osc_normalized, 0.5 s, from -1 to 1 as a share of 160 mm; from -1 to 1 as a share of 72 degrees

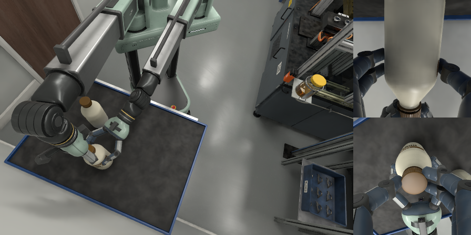R 636 -502 1141, 1 0 -100, -92 -38 0, 26, tips 0 -21 145, 12 21 146, -12 23 146. L 631 -496 1063, 48 -83 -29, 87 50 0, 63, tips 0 39 145, 12 -40 146, -12 -41 147. Camera 840 -351 1705, -34 24 -91, 40 91 10

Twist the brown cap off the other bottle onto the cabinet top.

[-0.005, 0.005, 0.001, 0.001, 0.003, 0.229, 0.83, 0.000, 0.000, 0.000, 0.000, 0.000, 0.000, 0.000, 0.000, 0.000, 0.000, 0.000, 0.000, 0.000, 0.000, 0.000, 0.23, 0.000, 0.000, 0.000, 0.000, 0.000, 0.000, 0.000, 0.000, 0.000]
